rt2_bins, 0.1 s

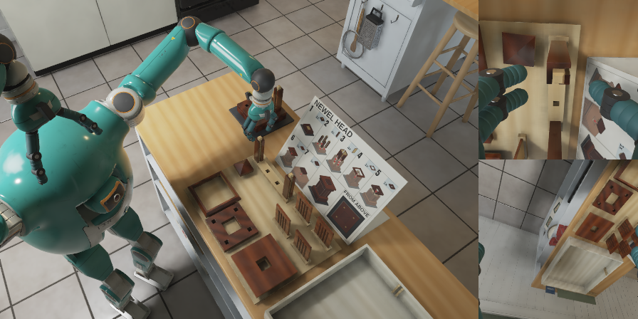R 209 -54 566, 26 0 -96, 0 100 0, 126, tips 0 -75 146, 12 74 147, -12 74 147. L 388 489 183, 0 0 -100, 49 87 0, 53, tips 0 36 145, 12 -35 147, -12 -35 146. Base. Camera 763 -301 1194, -30 52 -80, 87 50 0

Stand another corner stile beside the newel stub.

0 128 128 128 128 128 128 0 128 128 128 128 128 128 128 128 128 128 128 127 128 128 128 157 128 125 128 128 131 128 128 131 128 128 128 128
